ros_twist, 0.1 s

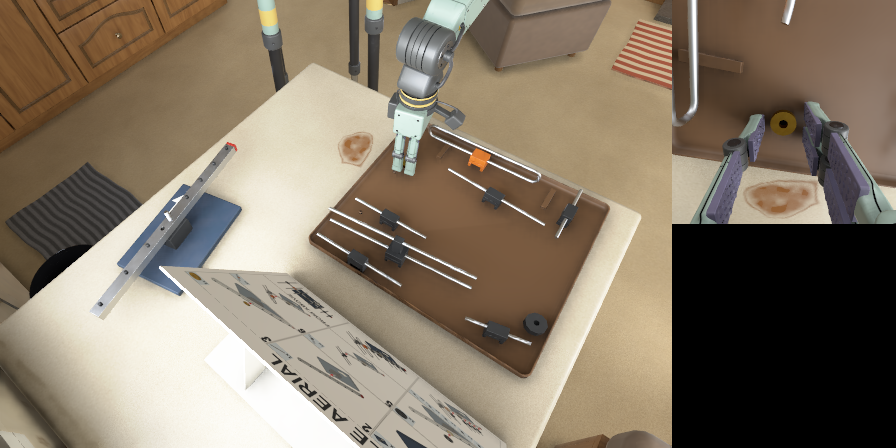R 624 88 26, 1 0 -100, 81 -59 1, 38. Base. Camera 1161 -132 671, -54 6 -84, 18 98 -4

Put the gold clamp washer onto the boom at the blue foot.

twist: {linear: {x: 0.004, y: -0.003, z: -0.004}, angular: {x: 0.03, y: -0.01, z: 0.00}}
gripper: {position: 0.014}
cmd_vel: {linear: {x: 0.000, y: 0.000}, angular: {z: 0.00}}
